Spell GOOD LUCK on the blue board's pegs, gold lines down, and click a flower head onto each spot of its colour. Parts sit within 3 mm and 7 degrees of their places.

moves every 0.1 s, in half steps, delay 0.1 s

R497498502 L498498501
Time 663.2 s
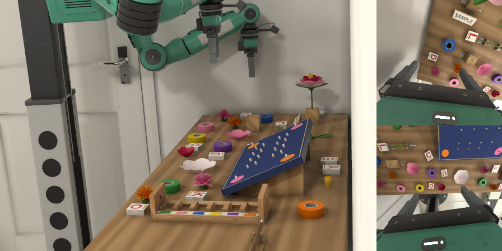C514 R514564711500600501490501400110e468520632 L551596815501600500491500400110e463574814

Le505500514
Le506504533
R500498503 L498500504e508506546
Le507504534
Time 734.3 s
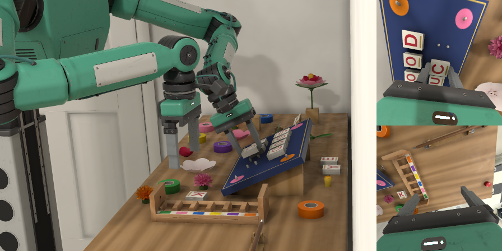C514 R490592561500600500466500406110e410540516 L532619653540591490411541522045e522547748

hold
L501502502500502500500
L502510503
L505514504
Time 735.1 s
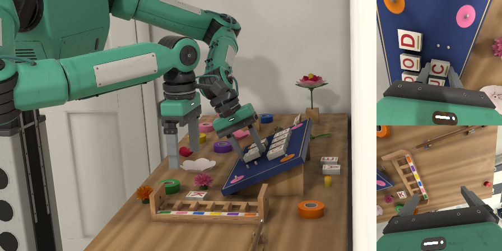C514 R490592561500600500466500406110e410540516 L534622653540591490412541522045e521549748

L503506500
L501504502
hold
hold
L500502503500500500512
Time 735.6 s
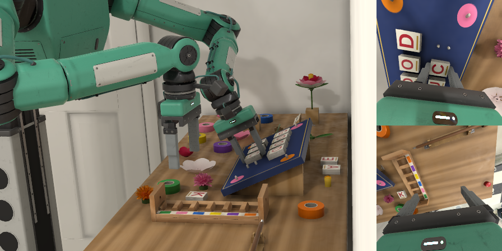C514 R490592561500600500466500406110e410540516 L534624653540591489412541522045e521549748

hold
hold
hold
L496492501
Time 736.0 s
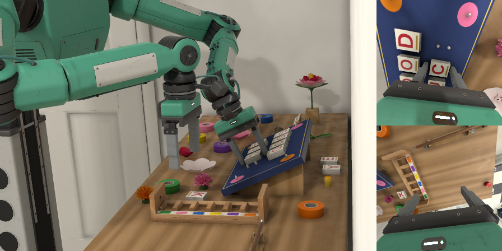C514 R490592561500600500466500406110e410541516 L535624653540591490412541522057e521549748

L490478503
L481462504
L470444502501500504500
L450440489503502510500
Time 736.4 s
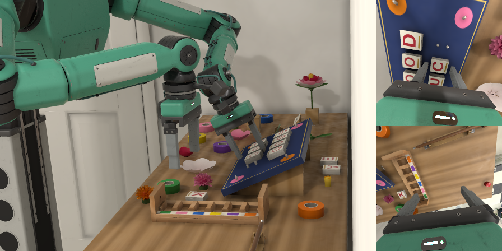C514 R490592561500600500466500406110e410540516 L532619653539591490411541523057e522548749

L428454461506504518500e516488450
L410478436509504526500e513504415
L402496417511506529500e505520393
L402514410510506532500e496530387
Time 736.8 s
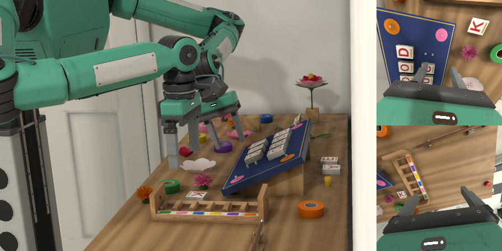C514 R490592561500600500466500406110e410540516 L516611644525596493407526526057e524546740

L403528412510506532500
L413544422508506529500
L433562444505504521500
L460570467502502513500
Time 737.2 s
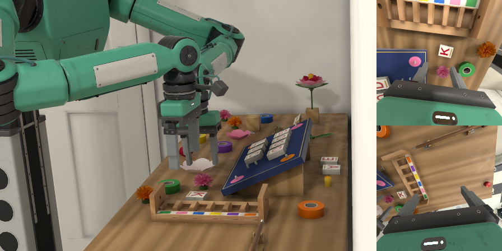C514 R490592561500600500466500406110e410541516 L498618626504600500405504532057e521554717

L481558487
L494536499
L500516503
hold
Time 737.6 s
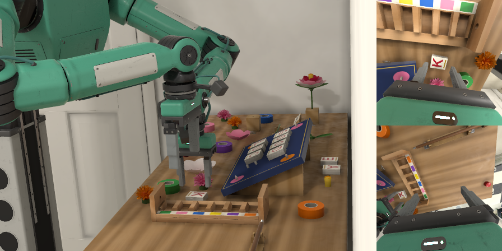C514 R490592561500600500466500406110e411541516 L494629623500600501405500532057e517561711

hold
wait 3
L501498504
hold
hold
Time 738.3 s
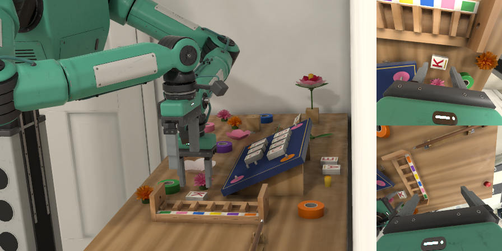C514 R490592561500600500466500406110e410541516 L494629623500600500405500532057e517561712

hold
L497510500500502500500
L496524498
L496532498
L498532501498500501500
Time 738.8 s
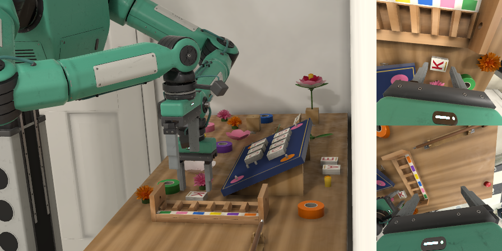C514 R490592561500600500466500406110e410541516 L494633622500600500406500533057e516562711

L497524502
L500514503500500500460
L498506501500500500460
L498500501500500500460
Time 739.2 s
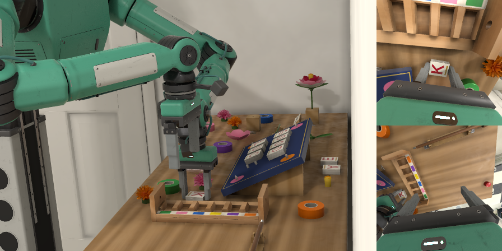C514 R490592561500600500466500406110e410541516 L494637622500600500406500533045e515564711

L500500503500500500490
L500498503500500500490
L500484503500500500490
L500464503
L506430505498500494500e522464504
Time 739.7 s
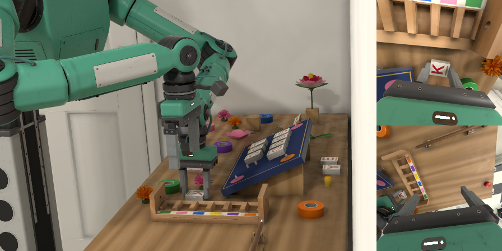C514 R490592561500600500466500406110e410541516 L494635622500600500406500533045e515564711

L518404512496498488500
L546398531494494477500
L576412549491492467500
L601442566489492464500
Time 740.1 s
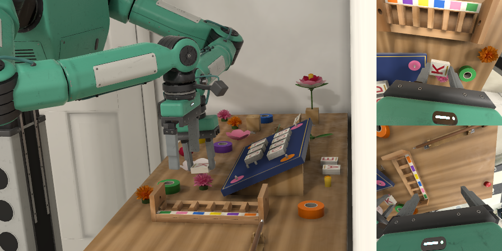C514 R490592561500600500466500406110e410541516 L501617626512599497406512530045e520555715

L611472570489492464500
L604506561491492470500
L586528542493494476500
L557538521497498485500e497502524
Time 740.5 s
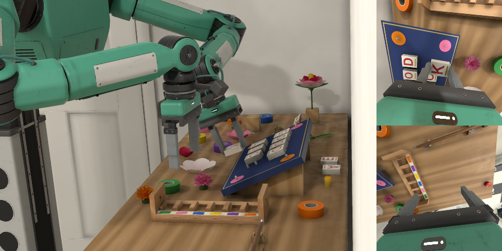C514 R490592561500600500466500406110e410541516 L523613639535593491410536523045e524548732

L529534506498500494500
L510518500
L501506502
hold
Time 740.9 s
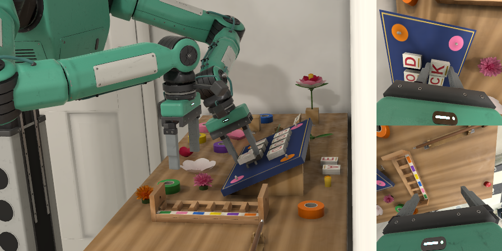C514 R490592561500600500466500406110e410540516 L529619640539591490411540522045e524549735

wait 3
L498500501
hold
hold
L497498502
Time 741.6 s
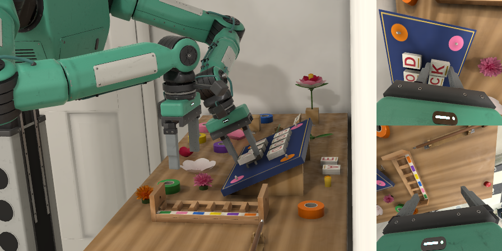C514 R490592561500600500466500406110e410540516 L529619640539591490411540522045e524549735

hold
hold
L503504500
L506508501
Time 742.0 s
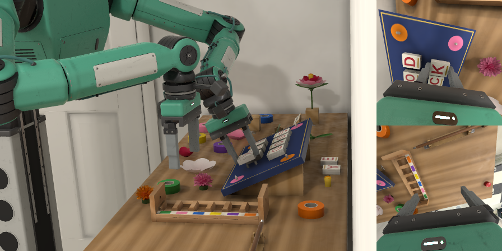C514 R490592561500600500466500406110e410540516 L529619640539591490411540522045e524549735

L506512501
L504510502
L503510500
L503508500
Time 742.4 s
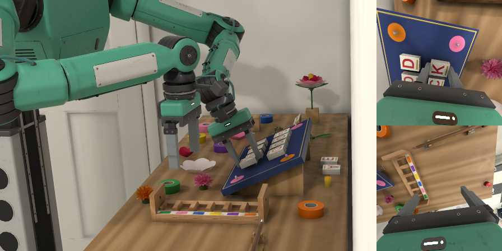C514 R490592561500600500466500406110e410540516 L530622640539591490411540522045e523550735

L503510500
L504514499
hold
hold
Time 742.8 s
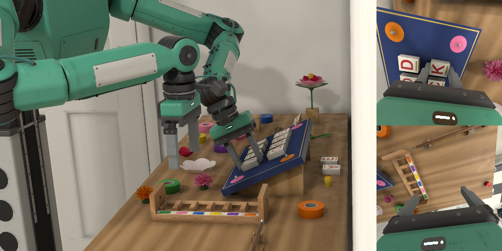C514 R490592561500600500466500406110e410541516 L531624640539591490411541522045e523551734

hold
L498498501
hold
hold
hold
L498498501500500500512
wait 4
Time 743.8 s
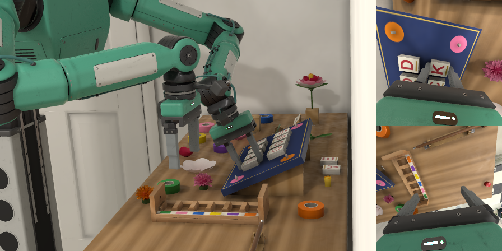C514 R490592561500600500466500406110e410540516 L531624640539591490411540522045e523551734

hold
hold
L495488503
L489476505
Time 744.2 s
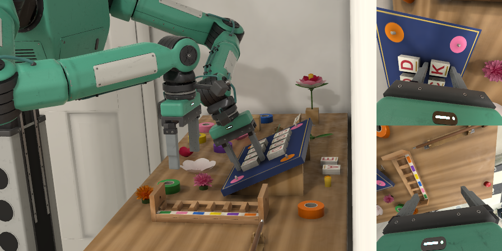C514 R490592561500600500466500406110e410540516 L531624640539591490411540522057e523551734

L477458506498496504500
L465444510495488511500
L438446510495472523500
L411464509497458537511
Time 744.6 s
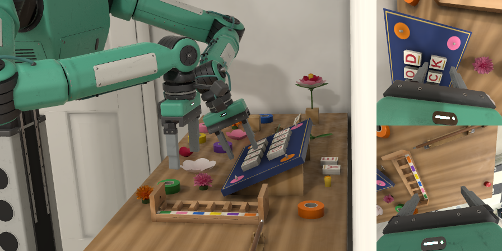C514 R490592561500600500466500406110e410540516 L527616640536593490409538518057e524549736

L395496504500448544500e484536482
L392522500502446545500
L412544501504456534500
L441556503503470522500
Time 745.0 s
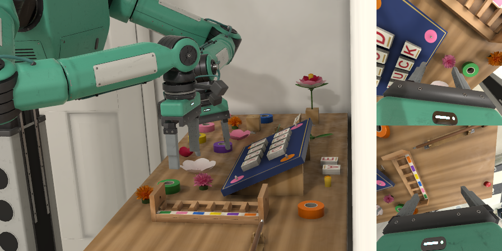C514 R490592561500600500466500406110e410540516 L504615641507600498402507481068e520556733

L470552502501484512500
L487542502
L497524502
L500508503
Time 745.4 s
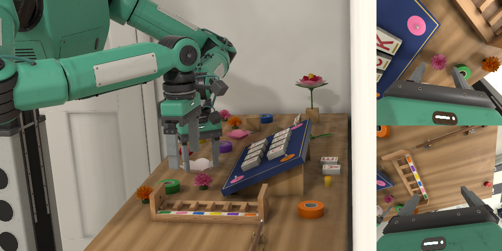C514 R490592561500600500466500406110e410540516 L499625641500600500404500471068e516564732

hold
hold
L500514503
L501530504
L501540504
